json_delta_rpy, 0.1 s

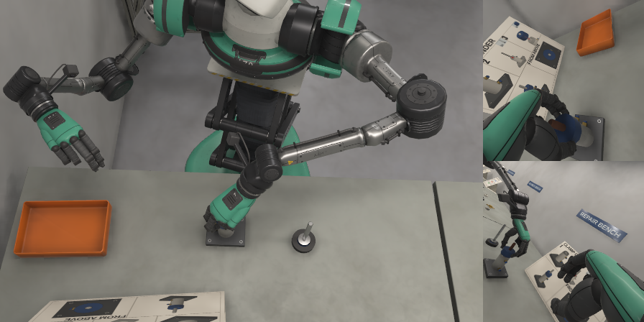R 529 -231 241, 28 50 -82, 39 72 58, 34, tips 15 23 124, 23 71 125, 7 72 125, -10 40 66, -22 39 60. L 515 70 109, -1 -2 -100, -81 58 0, 41, tips 13 -18 124, 23 -73 125, 6 -74 125, -10 -41 57, -21 -40 52. Base. Camera 881 222 1163, -44 -13 -89, -31 95 1

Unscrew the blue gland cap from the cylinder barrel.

{"left": {"position": {"x": 0.4, "y": -0.2, "z": -0.4}, "rotation": {"roll": 0.3, "pitch": 0.1, "yaw": 10.9}, "grip": 0.27}}
